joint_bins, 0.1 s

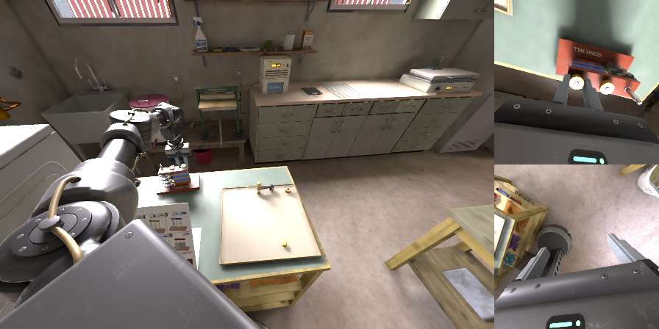R joints -26 135 18 109 -61 32 135, 450 -468 1202, 0 0 -100, 0 -100 0, 110. L joints 82 60 -103 38 -74 12 116, 473 704 948, 0 0 -100, -72 70 1, 25. Torso joints 839. Base. Head 35 41. Camera 119 48 1542, 61 43 -66, 57 -82 0

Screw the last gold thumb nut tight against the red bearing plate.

128 128 128 128 128 128 128 255 134 128 112 134 136 136 95 0 129 128 128 128 128 128
